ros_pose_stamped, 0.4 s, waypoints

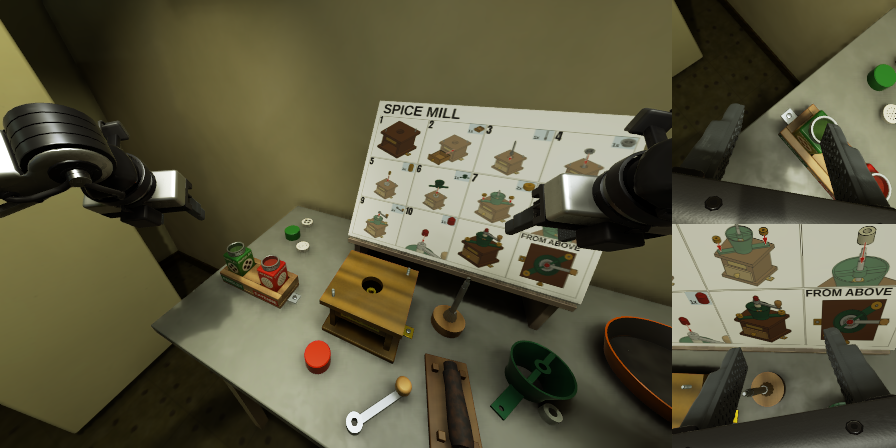R 420 -273 1066, 61 -8 -78, -15 -99 -1, 61. L 450 330 1038, 59 18 -78, 29 -96 0, 61. Base. Camera 127 8 1268, 81 7 -58, 9 -100 0
right_pose: {position: {x: 0.4203, y: -0.2731, z: 1.0662}, orientation: {x: 0.942, y: -0.070, z: 0.328, w: 0.020}}
right_gripper: {position: 0.0612}
left_pose: {position: {x: 0.4498, y: 0.3300, z: 1.0383}, orientation: {x: -0.934, y: -0.138, z: -0.326, w: 0.050}}
left_gripper: {position: 0.0612}
base: {forward: 0.0000, left: 0.0000, turn_left: 0.000}

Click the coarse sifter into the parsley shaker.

right_pose: {position: {x: 0.4211, y: -0.2739, z: 1.0669}, orientation: {x: 0.942, y: -0.066, z: 0.328, w: 0.019}}
left_pose: {position: {x: 0.5456, y: 0.2681, z: 0.9883}, orientation: {x: -0.939, y: -0.059, z: -0.339, w: 0.022}}
base: {forward: -0.0001, left: -0.0001, turn_left: 0.001}
